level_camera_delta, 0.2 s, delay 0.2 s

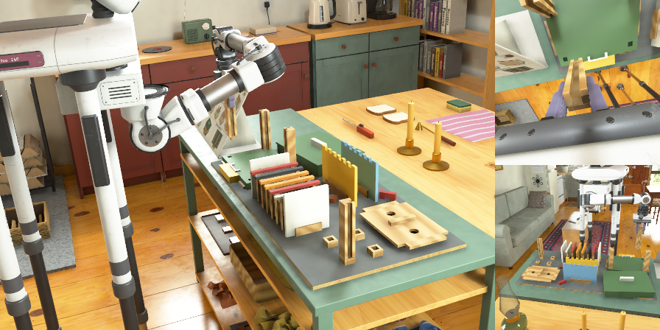R -100 555 1865, 0 100 0, 34 0 -94, 29. Base. Camera 807, -3 39 92, 100 7 0

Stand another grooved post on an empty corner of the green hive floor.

R482559542500501500489 B500500500
